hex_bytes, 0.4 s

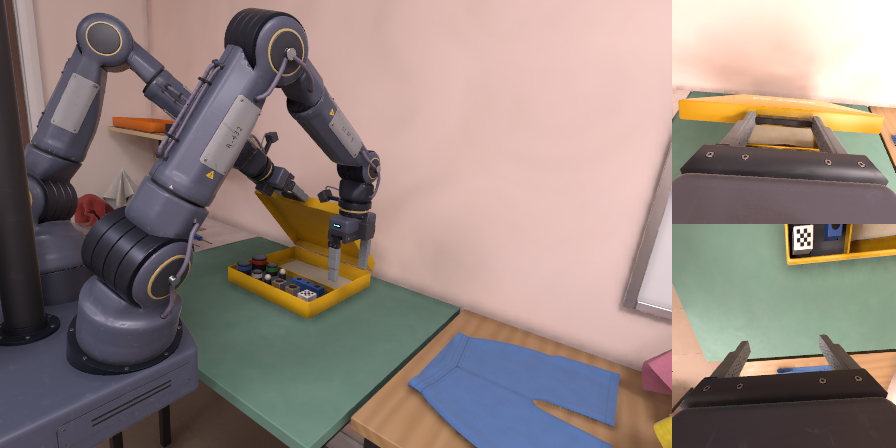R 53 320 800, 0 100 0, 60 0 80, 100. L -104 219 1054, 51 55 66, 79 0 -61, 80. Base. Camera 502, 2 27 96, 100 -8 0

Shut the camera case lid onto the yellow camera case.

8008008008008008001727DA8007F18007E87FF548800800800
